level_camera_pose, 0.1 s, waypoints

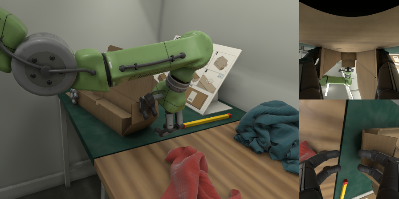R 44 307 564, -26 93 28, -64 -38 67, 36, tips 18 -26 131, 18 26 130, -18 26 130, -18 -26 131. L -210 344 831, 62 45 -65, 72 0 69, 126, tips 18 73 148, 18 -70 148, -18 -70 148, -18 73 147. Base. Camera 371, 4 38 93, 100 -9 0
R511577391474593528436462567036t500500500i500500500m500500500r500500500 L447586458562545435572500569126t500500500i500500500m500500500r500500500 B500500500

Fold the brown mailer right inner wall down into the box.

R502577400475593526436464568037t500500499i500501500r500500499 L447586458562544435572501569126t500499499m500503501r500496501 B500500501
